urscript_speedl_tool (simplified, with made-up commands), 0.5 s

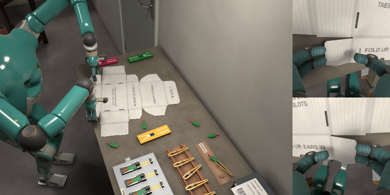R -271 955 808, -2 98 20, 10 20 -98, 49, tips 0 -32 129, 12 34 131, -12 34 131. L -300 959 1080, 2 98 -18, 10 -18 -98, 51, tips 0 32 129, 12 -36 131, -12 -36 131. Base. Camera 986, -1 72 69, 100 1 0

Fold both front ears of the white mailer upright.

right: speedl(in_tool([0.002, -0.001, -0.048, -0.01, 0.00, 0.00]), a=5)
right: rq_move(183)
right: set_thumb([0.000, 0.000, 0.000])
right: set_index([0.000, 0.005, 0.002])
right: set_middle([0.000, 0.004, 0.002])
left: speedl(in_tool([0.001, -0.001, -0.047, 0.00, 0.00, 0.00]), a=5)
left: rq_move(185)
left: set_thumb([0.000, 0.000, 0.000])
left: set_index([0.000, -0.001, 0.001])
left: set_middle([0.000, 0.002, -0.001])
set_base([0.000, 0.000, 0.000])
